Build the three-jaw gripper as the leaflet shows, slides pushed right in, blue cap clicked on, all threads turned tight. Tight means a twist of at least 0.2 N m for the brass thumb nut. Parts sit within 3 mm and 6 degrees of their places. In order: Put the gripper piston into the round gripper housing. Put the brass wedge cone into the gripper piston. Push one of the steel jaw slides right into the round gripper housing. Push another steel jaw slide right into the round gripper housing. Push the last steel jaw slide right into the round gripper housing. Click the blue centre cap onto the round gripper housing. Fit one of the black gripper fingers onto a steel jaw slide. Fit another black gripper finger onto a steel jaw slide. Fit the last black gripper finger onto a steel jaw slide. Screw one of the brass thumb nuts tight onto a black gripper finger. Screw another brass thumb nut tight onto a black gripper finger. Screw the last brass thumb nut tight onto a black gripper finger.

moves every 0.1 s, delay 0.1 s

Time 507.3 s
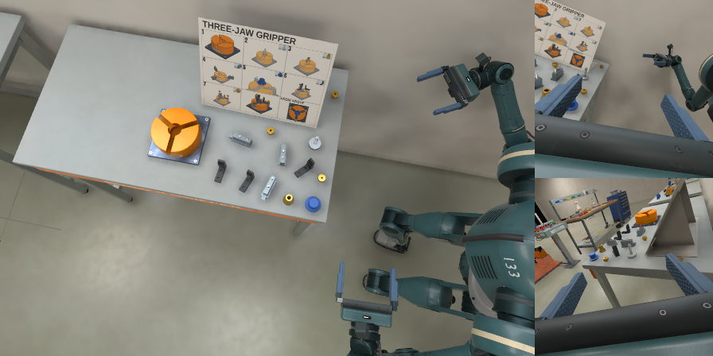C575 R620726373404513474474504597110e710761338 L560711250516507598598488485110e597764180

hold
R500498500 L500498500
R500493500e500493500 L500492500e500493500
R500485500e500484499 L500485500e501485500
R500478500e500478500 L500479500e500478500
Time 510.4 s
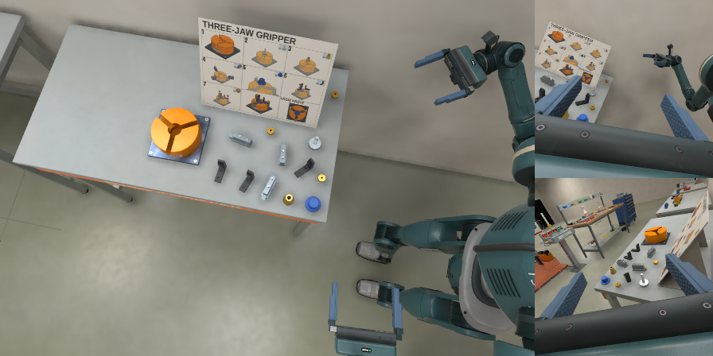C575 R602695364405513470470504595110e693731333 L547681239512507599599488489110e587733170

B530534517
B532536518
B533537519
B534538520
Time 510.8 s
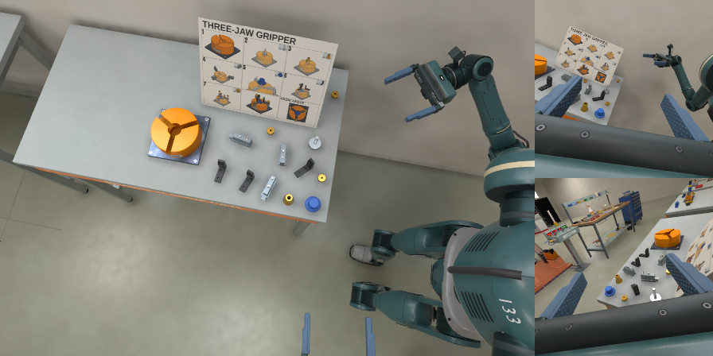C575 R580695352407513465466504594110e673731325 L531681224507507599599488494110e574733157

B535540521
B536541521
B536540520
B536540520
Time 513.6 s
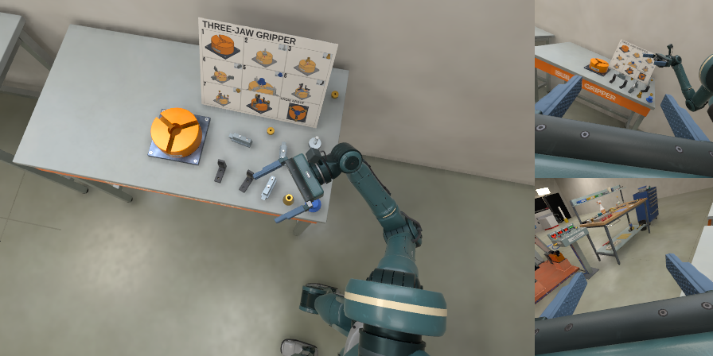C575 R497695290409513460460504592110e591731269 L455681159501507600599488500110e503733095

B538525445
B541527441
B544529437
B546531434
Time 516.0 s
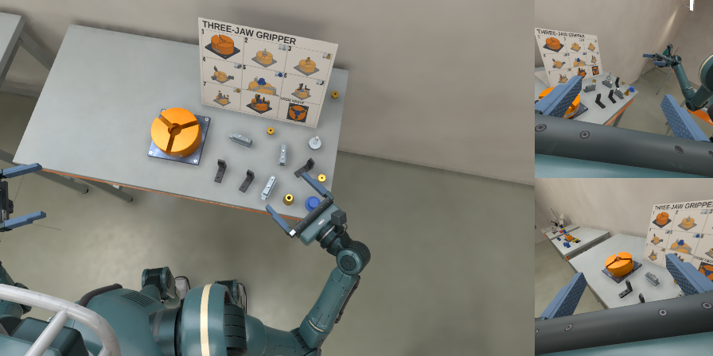C575 R509695295436513576577504564110e515731199 L372681298596507527528488405110e324733235

B539527443
B536525447
B533523452
B530520457
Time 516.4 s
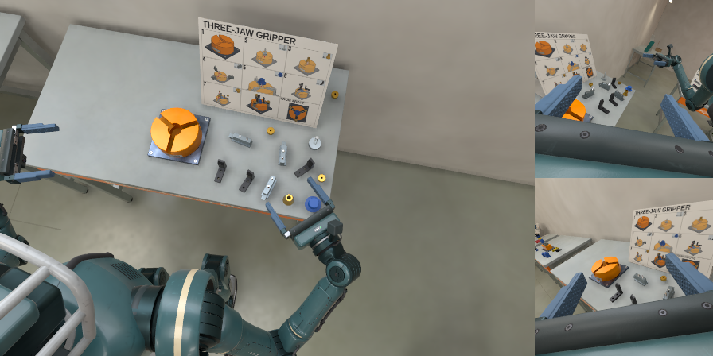C575 R511695295450513586586504550110e501731199 L377681321599507510511488401110e318733266

B527518461
B523516466
B519514472
B515511477
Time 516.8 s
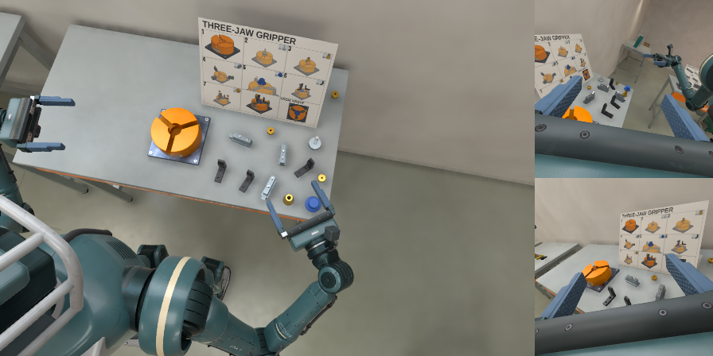C575 R512695294460513591592504540110e491731200 L382681336600507498499488401110e318733289

B512509482
B508506488
B504503494
hold
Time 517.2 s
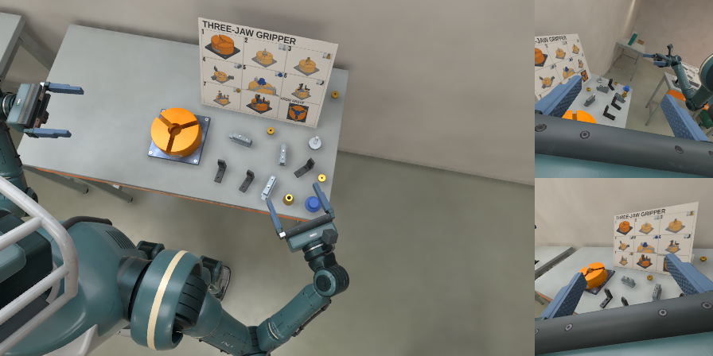C575 R513695294465513593594504535110e486731201 L385681343600507493494488401110e318733299

hold
hold
hold
hold
R501500500
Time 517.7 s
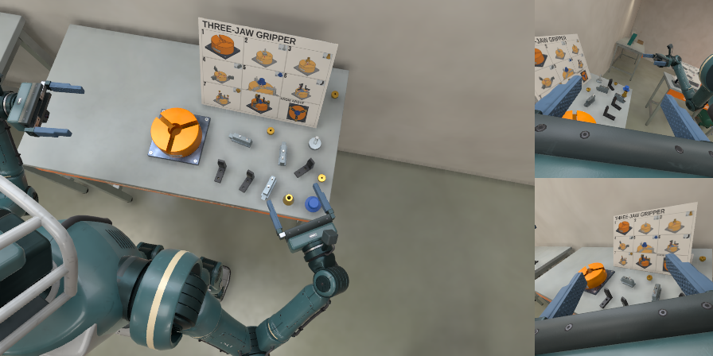C575 R513695294465513593594504534110e486731201 L385681343599507493494488401110e318733299

R503501502500501499500
R505503504500502497500
R508505506500504495500
R511506508500505494500
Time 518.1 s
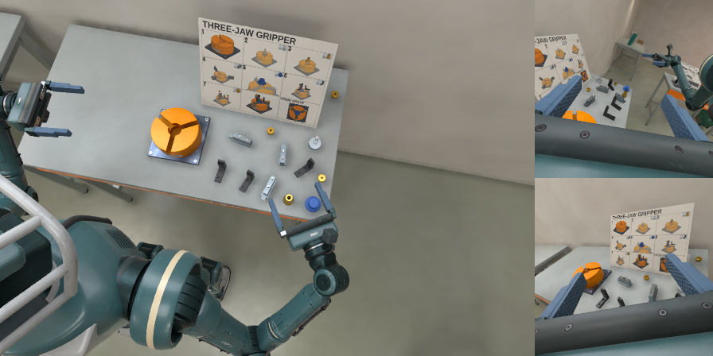C575 R514696295468514594595501532110e486731201 L385681343599507493494488401110e318733299

R515507510500506492500
R518508512499507490500
R521509513499508488500
R523509514499509486500
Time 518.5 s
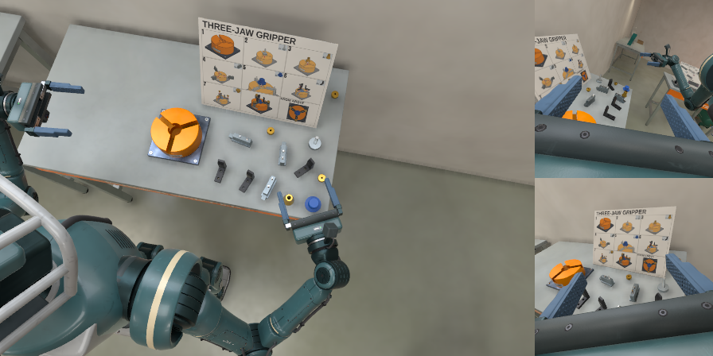C575 R521699299478518596597489524110e488731203 L385681343599507493494488401110e318733299

R526509514499510484500
R529510515498510481500
R531509515498510479500
R532508514497511477500
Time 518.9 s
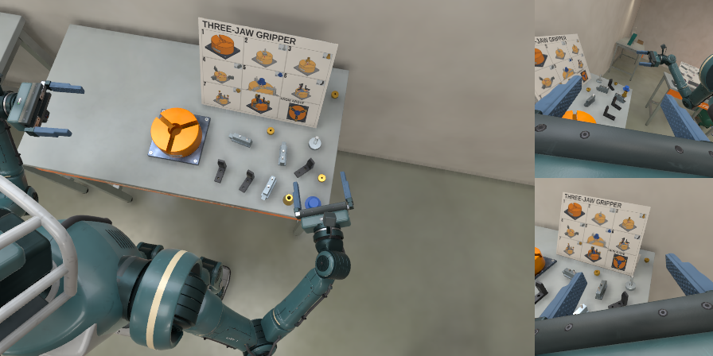C575 R533703305497523597593466511110e490731205 L385681343599507493494488401110e318733299

R534506513497511475500e505502511
R535503513496511472500
R535500513495511469500
R534497512495511467500
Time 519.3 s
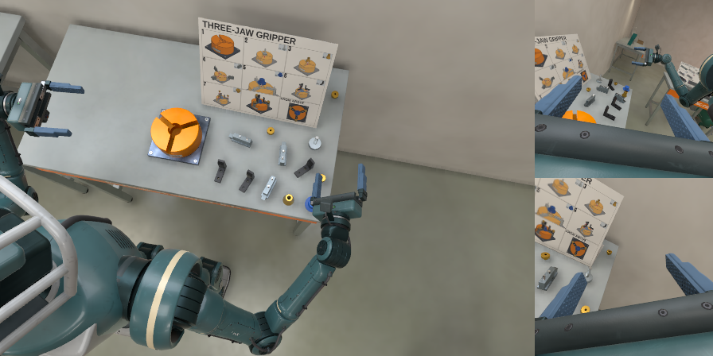C575 R547705311522524595575433500110e493731209 L385681343599507493494488401110e318733299

R533493511494511465500
R531489511493510463500
R528484512492509460500
R523480512490508459500
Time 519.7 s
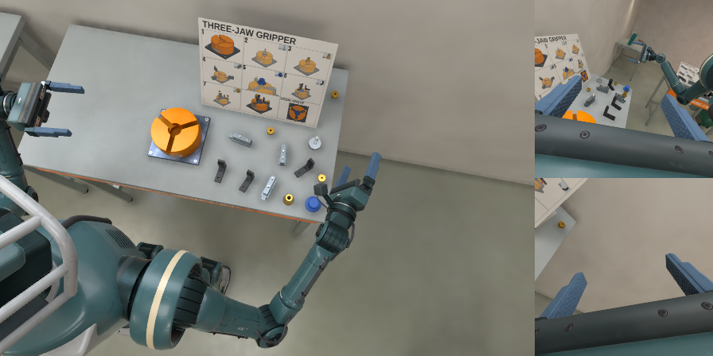C575 R561701316546515587531405500110e497730214 L385681343599507493494488401110e318733299

R517475513489508457500e509497512
R511472514489507455500e509496511
R504470516488506453500e509497511
R498469518488506452500e509496512
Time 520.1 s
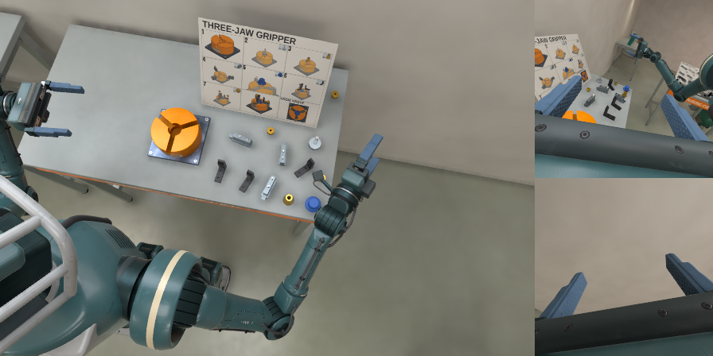C575 R567690322559494580469406516110e501729219 L385681343599507493494488401110e318733299

R490469520487505451500e509496512
R482471523486504450500e509495511
R475475525486504449500e509495511
R469480527485503448500e508494511
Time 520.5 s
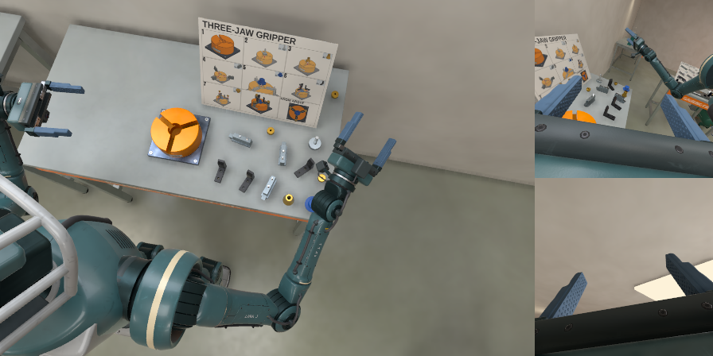C575 R562678331552469580418455536110e505727224 L385681343599507493494488401110e318733299

R464486528484502448500e508494510
R460493528485501449500
R458502529485501448500
R459511529485500449500e509492509
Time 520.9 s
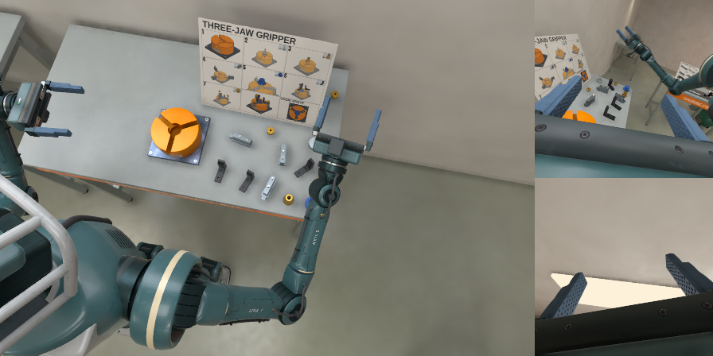C575 R547673343526459587414532540110e509724228 L385681343599507493494488401110e318733299

R460518527484499450500e508493509
R463526525484498450500e507493508
R468532522484498451500e508492507
R473537519484497452500e508491507
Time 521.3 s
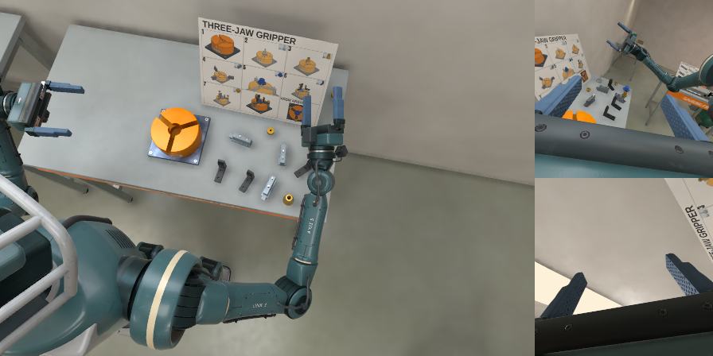C575 R531681354498472596461588525110e512721232 L385681343599507493494488401110e318733299

R479542515484497454500e507491506
R485544512484496456500e507491506
R491545508484496458500e506492506
R498545505484496460500e506493505
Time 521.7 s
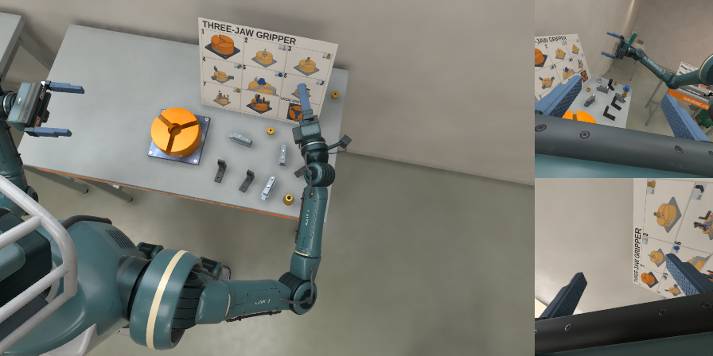C575 R522699361484502599525597502110e515718235 L385681343599507493494488401110e318733299

R504543502484495463500e506492505
R509540499485495466500e506493505
R513537496485496467500e505493504
R515533495486497470500e504494503
